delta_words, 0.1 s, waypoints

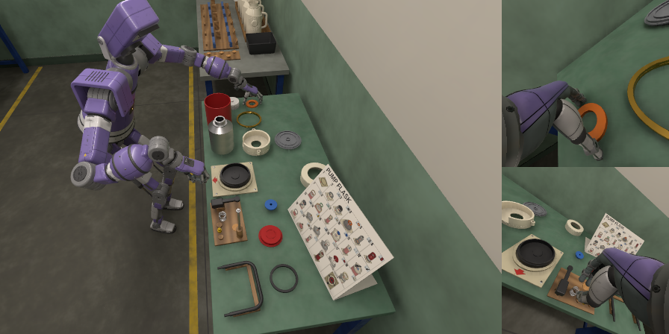R -213 890 725, 1 100 0, 100 -1 6, 18, tips 15 31 124, 24 63 126, 6 63 125, -10 41 66. L 9 1107 1549, 0 100 0, -99 0 -14, 95, tips 15 8 124, 24 -101 125, 6 -102 125, -10 -41 66. Base. Camera 1122, 0 75 67, 100 0 0

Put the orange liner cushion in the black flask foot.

R right 0 cw 1r500500500 L tipaway 0 close 9t500495500i500506500m500505500r500500499 B500500500
